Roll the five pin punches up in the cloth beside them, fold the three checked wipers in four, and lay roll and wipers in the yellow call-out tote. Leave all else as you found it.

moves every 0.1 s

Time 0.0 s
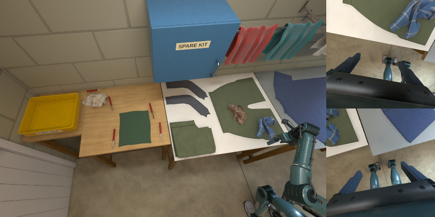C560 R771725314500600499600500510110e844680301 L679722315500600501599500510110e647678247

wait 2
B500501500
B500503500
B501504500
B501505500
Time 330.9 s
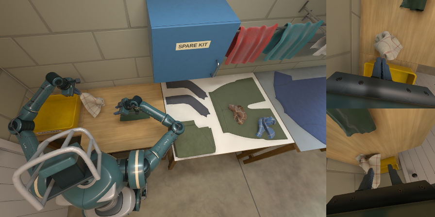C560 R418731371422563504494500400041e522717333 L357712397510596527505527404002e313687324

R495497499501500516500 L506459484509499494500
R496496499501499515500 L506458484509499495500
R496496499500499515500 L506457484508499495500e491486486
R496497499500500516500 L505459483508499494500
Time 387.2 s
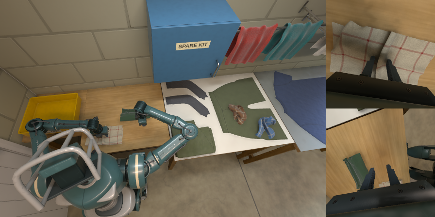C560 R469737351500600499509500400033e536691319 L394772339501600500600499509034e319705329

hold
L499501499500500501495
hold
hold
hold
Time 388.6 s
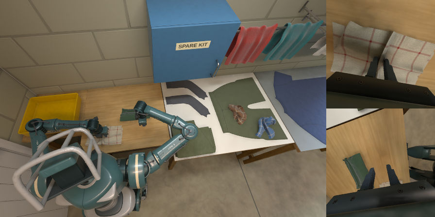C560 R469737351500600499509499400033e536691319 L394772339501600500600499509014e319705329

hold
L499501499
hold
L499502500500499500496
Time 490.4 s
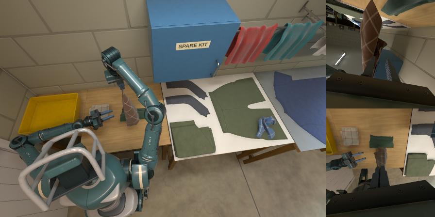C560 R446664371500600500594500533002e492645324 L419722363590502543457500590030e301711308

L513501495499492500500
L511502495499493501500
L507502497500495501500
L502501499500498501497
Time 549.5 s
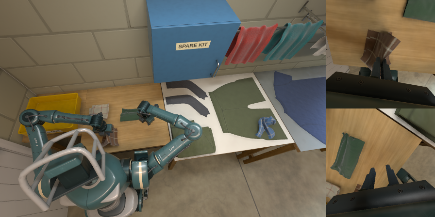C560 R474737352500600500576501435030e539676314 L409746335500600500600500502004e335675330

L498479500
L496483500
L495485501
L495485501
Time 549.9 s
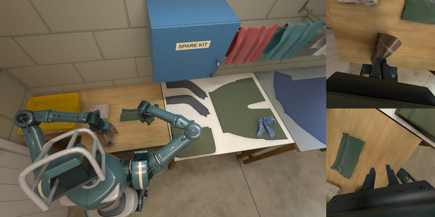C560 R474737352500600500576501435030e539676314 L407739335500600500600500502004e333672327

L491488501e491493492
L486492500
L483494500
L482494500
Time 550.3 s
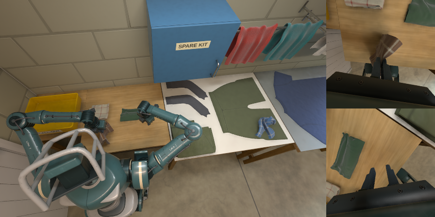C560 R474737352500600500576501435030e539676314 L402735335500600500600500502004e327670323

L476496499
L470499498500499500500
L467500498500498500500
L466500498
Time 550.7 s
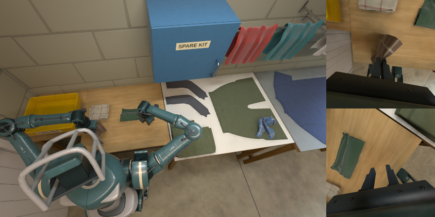C560 R474737352500600500576501435030e539676314 L387734335501600500600499504004e316673316

L466500498500499501500e473507476
L467500497500498501500e475507475
L467500498e476509474
L467501498499499500500e476512473
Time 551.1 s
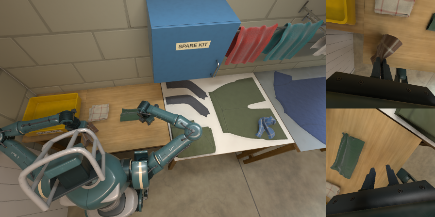C560 R474737352499600500576501435030e539676314 L373734334500600500600500506004e304677305

L466500498499499500500e478513472
L468500498e481511473
L474501499500499501500e486510479
L481502499
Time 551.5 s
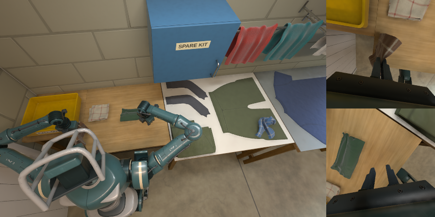C560 R474737352500600500576501435030e539676314 L360735333500600500600500508004e296682294

L484502499
L486502500500500500500
L490503500
L495503500
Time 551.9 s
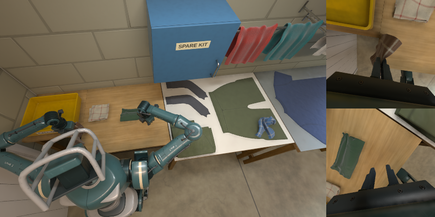C560 R474737352500600500576501435030e539676314 L354736333500600500600500507004e293685289

L498503500
L499504500
L502509500
L507514500
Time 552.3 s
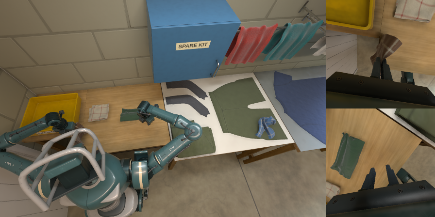C560 R474737352500600500576501435030e539676314 L355739333500600500600500508004e293686289

L511516501500500502500
L513515502500500504500
L516513502500500505500
L519512502500500506500
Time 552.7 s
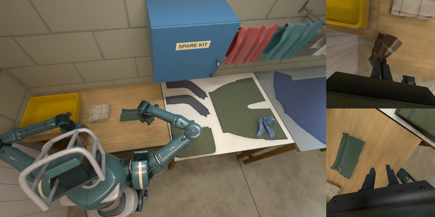C560 R474737352500600500576500435030e539676314 L361745334494600500600506508004e297685297

L521512502499500508500e523488535
L521512503499500509500e529488537
L522513503500500510500e534490538
L522513502500500511500
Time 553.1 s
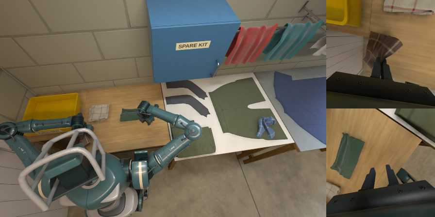C560 R474737352500600500576500435030e539676314 L371751335479598499597521507004e309681313

L522513502499500512500
L521514503499500513500
L520516502499500513500
L520516502499500513500
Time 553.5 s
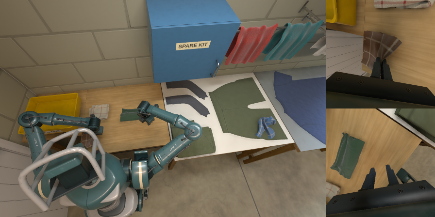C560 R474737352500600500576500435030e539675314 L380758335460592497591540507004e329680329

L518516502499500513500
L517516502499500513500
L515515502499500513500
L513513501499500511500
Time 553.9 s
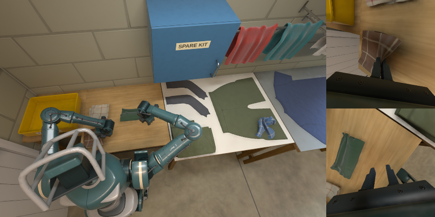C560 R474737352500600500576500435030e539676314 L387765336443582496582557506004e349685337

L510511501499500509500
L508509501500500507500
L504505501
hold
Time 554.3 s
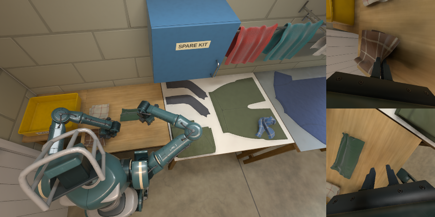C560 R474737352500600500576501435030e539676314 L390768336436577495576564506004e359689340

L500500500
hold
hold
L500499500500500500507
L500498500500500500518
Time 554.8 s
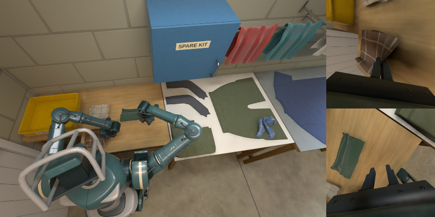C560 R474737352500600500576501435030e539676314 L390768336436577495577564506009e359689340

hold
L501498500500500500505
L506497500
L512496501
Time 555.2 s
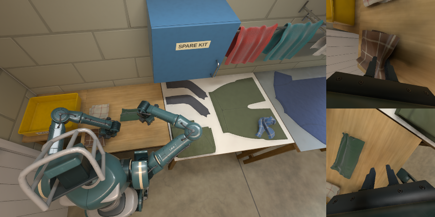C560 R474737352500600500576501435030e539676314 L391767336436577495577564506023e360688339

L514496501e515497500
L515495502e518492499
L521490502e524487497
L526484502500500500503e524486496
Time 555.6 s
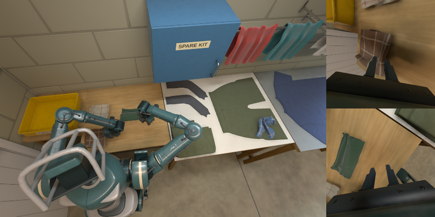C560 R474737352500600500576500435030e539675314 L399764337436577495577564506023e368685339

L521479502500500495500
L513476501501500491504
L507477501501500489500
L506477501501500488503
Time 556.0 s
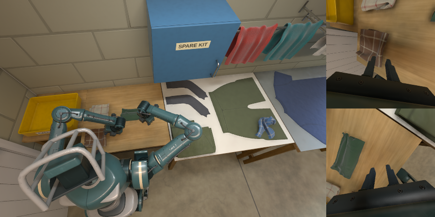C560 R474737352500600500576501435030e539675314 L406754337445583496583555507028e366679337

L503480500501500486500
L499485500501500484503
L498487501501500483500
L498487501502500483503
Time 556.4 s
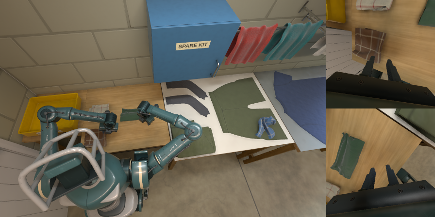C560 R474737352500600500576501435030e539675314 L406746338466594497594534507034e352675335

L499487500502500483500
L499487500501500483503
L498486500501500483500e464501486
L498487500501500484500e468502486
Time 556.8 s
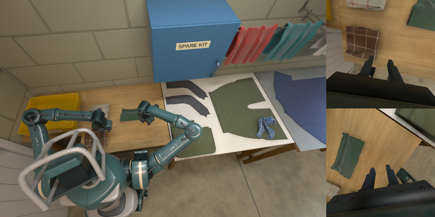C560 R474737352499600500576501435030e539676314 L406740338492600500599508508040e336675330

L499491500501500491500
L500497501500500497500
L501500501
hold
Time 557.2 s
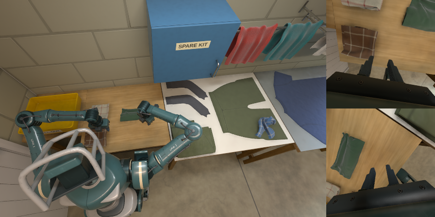C560 R474737352500600500576501435030e539676314 L405738338500600500600500508040e330676328

B499499500
B496497500
B490492500
B482486499
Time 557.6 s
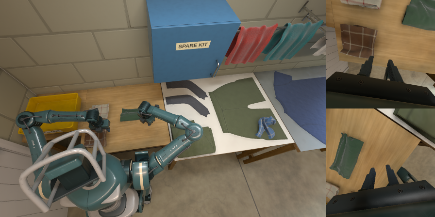C560 R476737350500600500576500435030e541676312 L407738336500600500600500508040e332676326

R501500499500500500500 B474480499
B468476498
B463472498
B459469498
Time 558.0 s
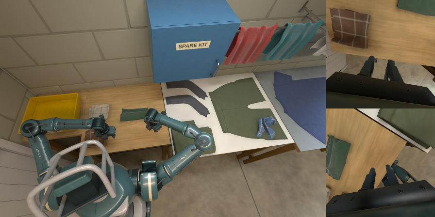C560 R486737340500600500576500434030e552675299 L417738326500600500600500507040e344676314

B456466499
B454465498
B454464498
B455465498
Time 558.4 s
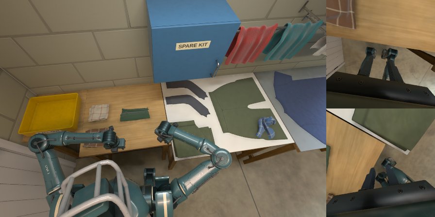C560 R505737318500600500575500434030e570675280 L436738305500600500600500507040e361676296

B457467498
B460470498
B465473499
B471477499
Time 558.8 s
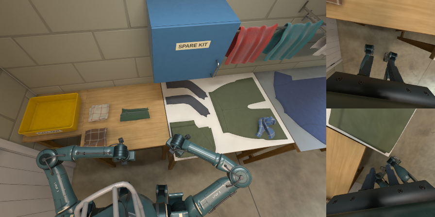C560 R521737301500600500575500434030e585676262 L452738289500600500600500506040e377676280

B477482499
B484488499
B491494499
B497498500
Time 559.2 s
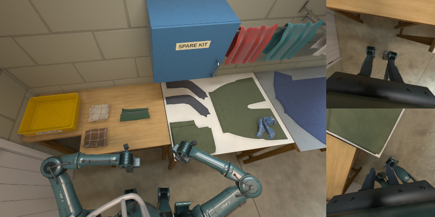C560 R528737294500600500575501433030e591676255 L458738281500600500600500506040e383676273

B500499500
B501497500
B500495500
B500493500
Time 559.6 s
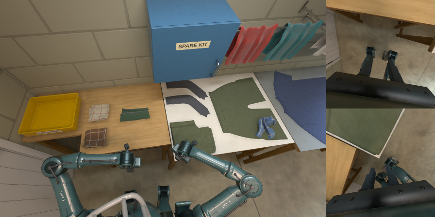C560 R528737295500600500575500433030e593675255 L459738282500600500600500506040e384676273

B500491500
B499490500
B499489500
B500487500
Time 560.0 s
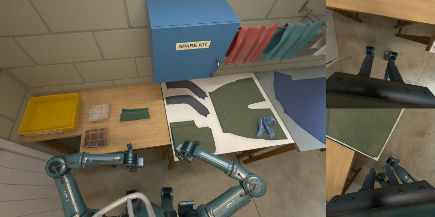C560 R533737295500600500575500433030e597675255 L464738282500600500600500506040e389676273

B500485500
B500484500
B500482500
B500481500
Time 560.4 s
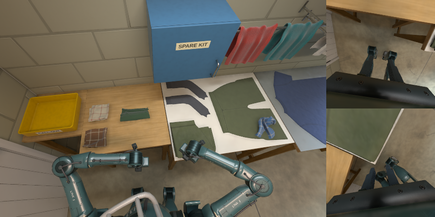C560 R540737295500600500575500433030e604675256 L471738282500600500600500506040e396676274

B500479500
B500478500
B500476500
B500475500
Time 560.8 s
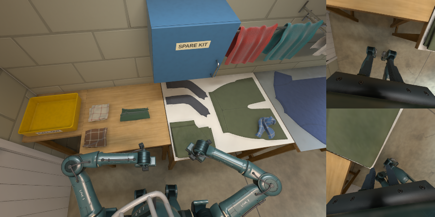C560 R549737296500600500575500433030e613675256 L480738283500600500600500506040e405676274

B500474500
B500473500
B500471500
B500470500
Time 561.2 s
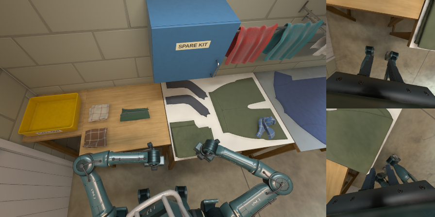C560 R561737297500600500575500433030e625675257 L492738284500600500600500506040e417676275

B500469500
B500469500
B500467500
B500466500
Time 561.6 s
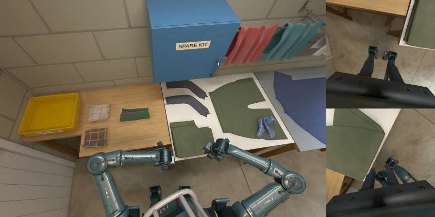C560 R575737298500600500575500433030e639675258 L506738285500600500600500506040e431676276

B500465500
B500464500
B500463500
B500463500
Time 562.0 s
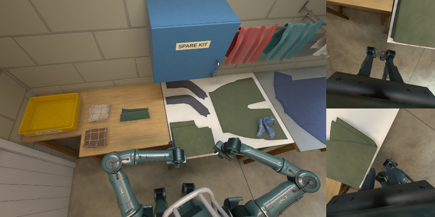C560 R591737299500600500575500433030e655675259 L522738286500600500600500506040e447676277

B500463500
B500461500
B500461500
B500461500
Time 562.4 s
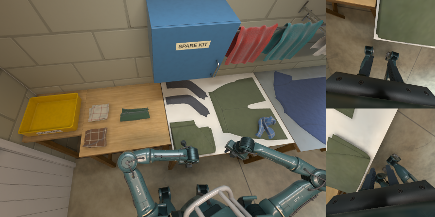C560 R608737300500600500575500433030e672675261 L539738287500600500600500506040e464676279

B500460500
B500459500
R501500500 B500460500
B500460500
